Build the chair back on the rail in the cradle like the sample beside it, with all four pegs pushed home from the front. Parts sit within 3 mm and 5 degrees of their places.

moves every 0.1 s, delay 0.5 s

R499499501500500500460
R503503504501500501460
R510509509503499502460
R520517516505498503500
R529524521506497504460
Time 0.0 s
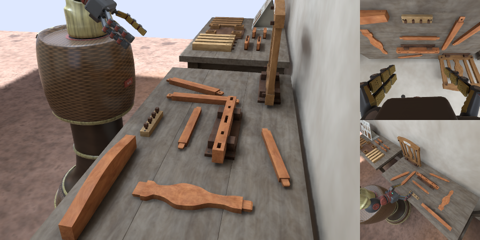C528 R466564504574565483521502598132e406430570

R535528526507496505460
R538529529507496506460
R538529530506496507460
R537529532505496507464
R537530531504497507500
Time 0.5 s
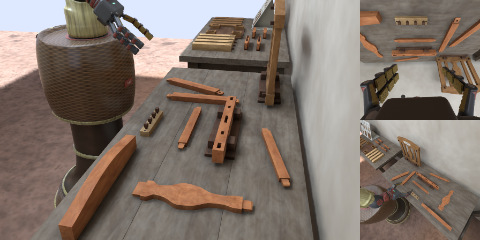C528 R472570508572569488519498598118e408431567

R536531531502498508500
R535533530501499509500
R534534529500501509500
R532535527499502509500
R530536525499503510500
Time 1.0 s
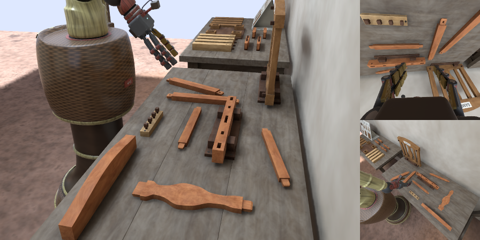C528 R494588525561579501513488599073e424438556

R527535522498504510500
R524533517497504509500
R517526512497504507500
R511519506498503506500
R506511502499502504500
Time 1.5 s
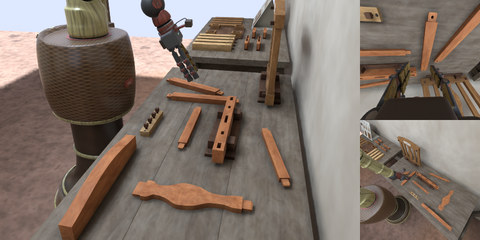C528 R511606539547588501516491598060e440447558

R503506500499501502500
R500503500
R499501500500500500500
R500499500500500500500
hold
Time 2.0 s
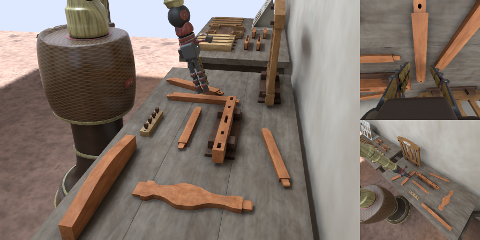C528 R521621546532595494523499597060e457459563

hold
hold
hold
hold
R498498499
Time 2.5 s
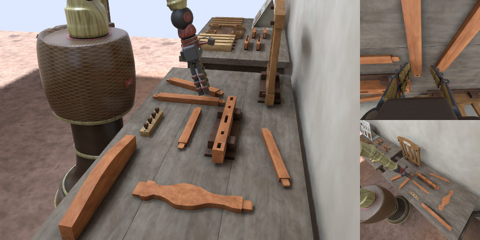C528 R522623546530595493524500597060e460461563

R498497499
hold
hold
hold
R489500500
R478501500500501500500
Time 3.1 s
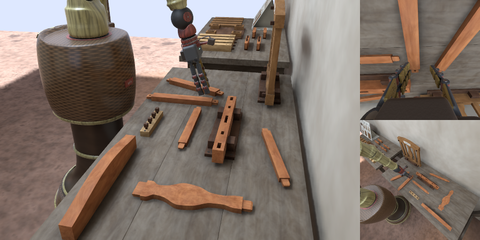C528 R521623546531595493524500597060e460461563

R469501500
R466501500
R469502500
R476501499500501501500
R485501499
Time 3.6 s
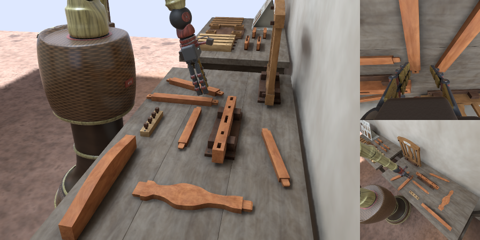C528 R519623546530595493524500597060e458461563

R491500500
hold
R498498500
hold
hold
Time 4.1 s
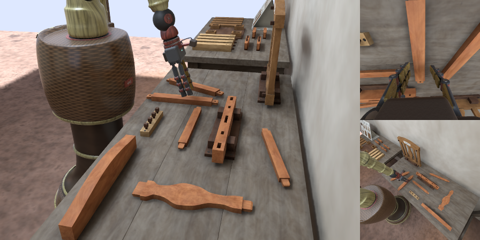C528 R504624546530595492525500597060e445462565

R500502499
R501506499
R502510498
R503512498
R503511498499499499500
R502509499
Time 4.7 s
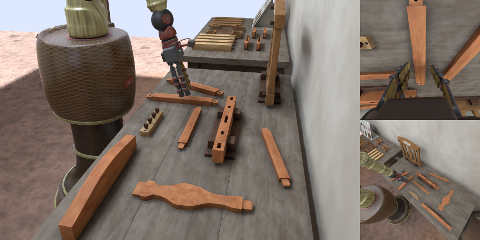C528 R503624546530595492525500597060e444462565

R501506500
R501503499
hold
hold
R499498500500501500460
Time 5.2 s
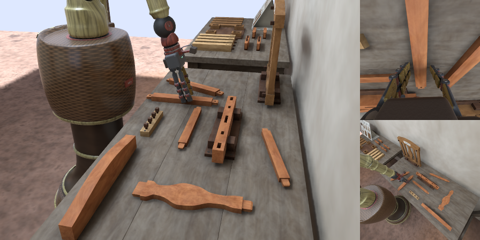C528 R505631545530595492524501597060e445468564

R499498500500501500460
R499498500500500500460
hold
hold
R499499500500500500460
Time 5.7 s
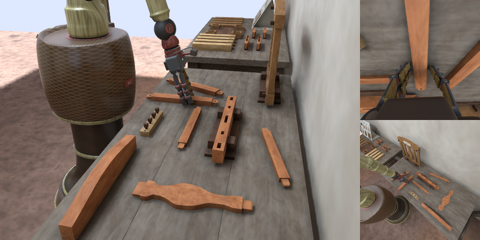C528 R505633545530595491525501597060e445471565

R499499500500500500460
R499499500500500500460
hold
hold
hold
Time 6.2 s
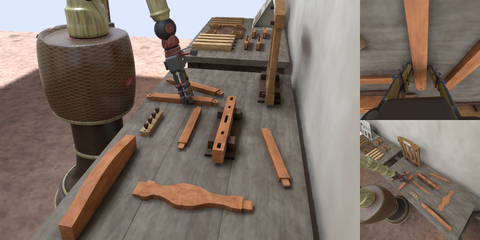C528 R505632545530595491525501597046e445471565

hold
R499498499
R499493499
R499487500
R499481500
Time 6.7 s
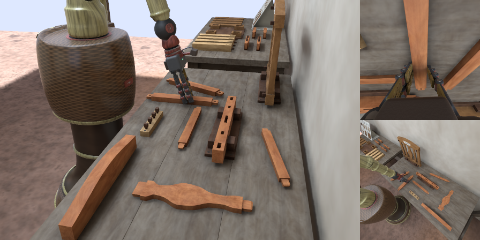C528 R505632545530595491525501597039e445471565

R498478500
R499481500
R499487500
R499493500
hold
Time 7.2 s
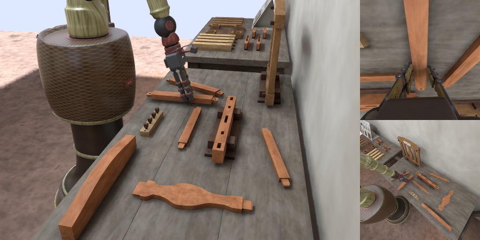C528 R505628545530595491525501597039e444467565

hold
R500495500498496502500
R500491500495491505500
R501486500492485509500
R503484501490481511500
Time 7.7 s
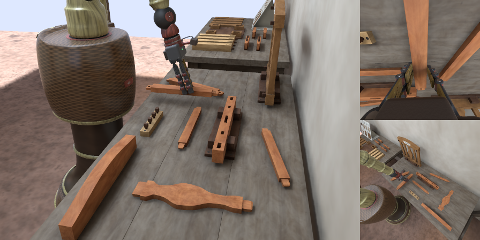C528 R505622545530595491525501597039e445461565

R506482501487478512500
R506481500485477512500e513489513
R507479499484477511500
R508479497484477510500
R509481494483478509500
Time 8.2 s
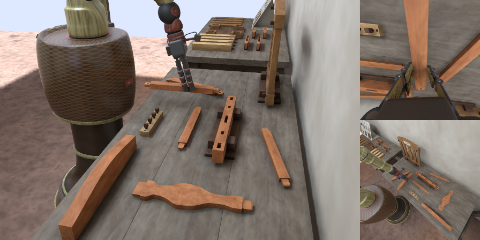C528 R506618545523596487508511599039e449457566

R510482491482478508500
R511483489481478507500
R512483488481478506500
R512484487481478505500
R512486485481478504500
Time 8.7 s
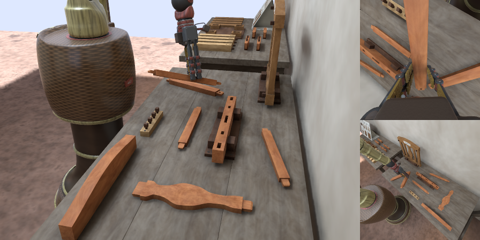C528 R510609545513593467462536585039e454450572

R512487484480478503500
R512488484480478503500
R512490484481478502500
R513491484481478502500
R513492485481478502500
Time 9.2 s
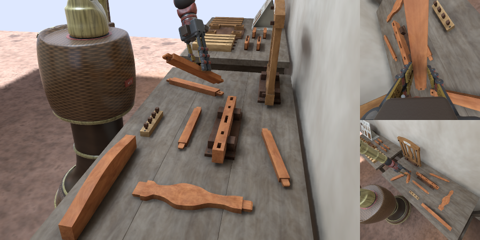C528 R517601539522579443429553546039e454452578

R512493486481478502500
R511494487482478502500
R511494488482478502500
R511495489483478502500
R511496491483478503500
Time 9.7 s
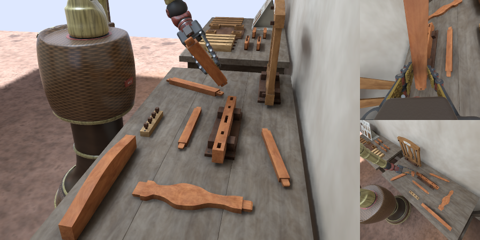C528 R526595530545558432417556493039e453458578

R511497492483478504500
R510498494484478504500
R509498496484478505500
R507498497484479505500
R505498498486481505500e493504481
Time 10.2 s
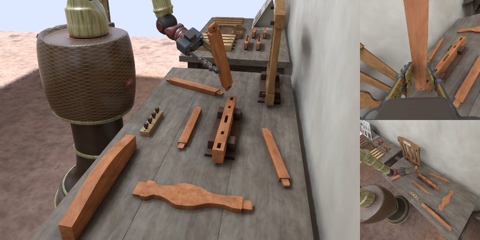C528 R533593525570538440429542443039e454466572

R504499499489483505500e493502484
R502498499491487504500e495501488
R500498498494492503500
R499499499497495502500
R499499500498497501500
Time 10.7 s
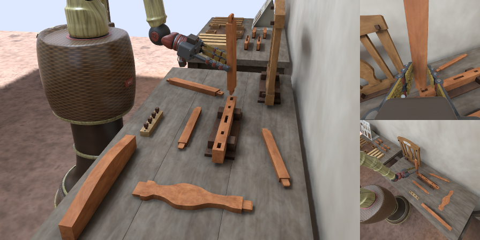C528 R540592523588530463457514411039e453471560

hold
R499498499499499500500
hold
hold
hold
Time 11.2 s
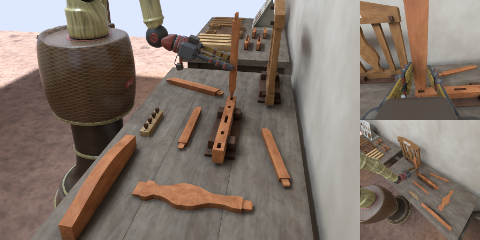C528 R541592523592532476474500403039e450471555

R499500500
R499502501501500500500
R499504501
R498504501
R498504501501500499500
R499504500
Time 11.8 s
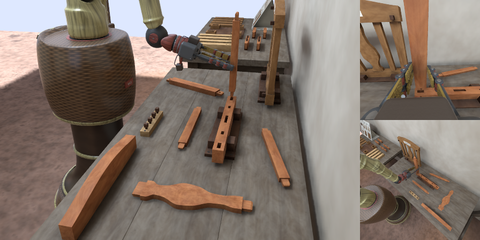C528 R541593523592532477476499403039e450471554

R499504499500500500500
R499503499
R499503500
R499504500
R498504500
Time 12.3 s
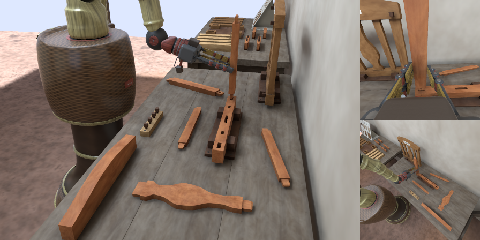C528 R541595524592532477476500403039e451473553

R498504500
R499504500
R499504500
R499504500
R498504500
